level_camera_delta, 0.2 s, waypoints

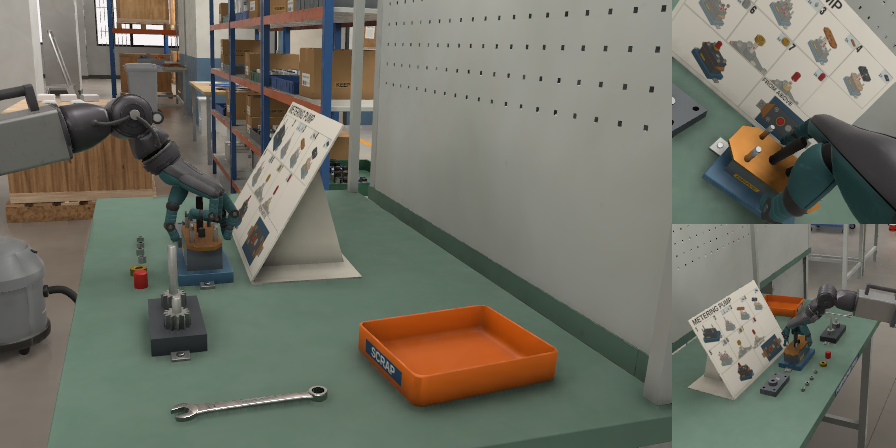R -224 319 1100, 0 100 0, 96 0 29, 73, tips 15 4 122, 24 91 122, 6 91 123, -8 31 78, -18 32 71. Base. Camera 388, 1 26 97, 100 -3 0

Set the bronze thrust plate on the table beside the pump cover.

R500500500500500500492t500504500i500495500m500495500r500500499l500500500 B500500500
